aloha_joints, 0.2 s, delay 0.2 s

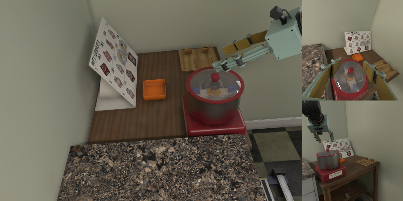R joints -19 31 142 136 49 5, 620 388 343, 41 70 -59, 86 -51 1, 89. Torso joints 242. Camera -89 592 850, 72 6 -69, -1 -100 -10
[-0.328, 0.543, 2.477, 2.369, 0.852, 0.095, 0.51, 0.242]

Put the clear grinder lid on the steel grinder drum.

[-0.311, 0.470, 2.477, 2.296, 0.803, 0.172, 0.51, 0.242]
